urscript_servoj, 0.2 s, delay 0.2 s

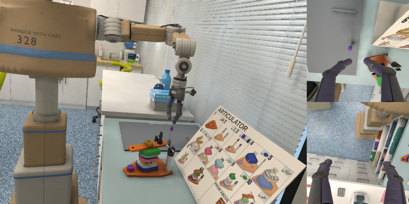R joints 142 28 -98 117 -84 49 88, 285 -196 424, 0 0 -100, 0 100 0, 126, tips 0 -74 146, 0 74 147. L joints 116 77 -126 98 -77 4 -69, 307 526 164, 1 -1 -100, 100 3 1, 28, tips 0 23 146, 0 -22 147. Torso joints 674. Base. Camera 1106 102 509, -88 36 -30, 33 93 15
servoj([2.4856, 0.4914, -1.7137, 2.0450, -1.4665, 0.8484, 1.5416]) # right
rq_move(0) # right
set_thumb([0.000, -0.074, 0.146]) # right
set_index([0.000, 0.074, 0.147]) # right
servoj([2.0173, 1.3474, -2.2003, 1.7174, -1.3513, 0.0723, -1.1976]) # left
rq_move(197) # left
set_thumb([0.000, 0.023, 0.146]) # left
set_index([0.000, -0.022, 0.147]) # left
set_torso([0.674])
set_base([0.000, 0.000, 0.0000])

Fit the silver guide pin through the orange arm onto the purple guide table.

servoj([2.4851, 0.4916, -1.7152, 2.0441, -1.4670, 0.8472, 1.5393]) # right
servoj([1.9586, 1.4330, -2.2294, 1.7088, -1.2826, 0.0116, -1.3036]) # left
rq_move(198) # left
set_index([0.000, -0.023, 0.146]) # left
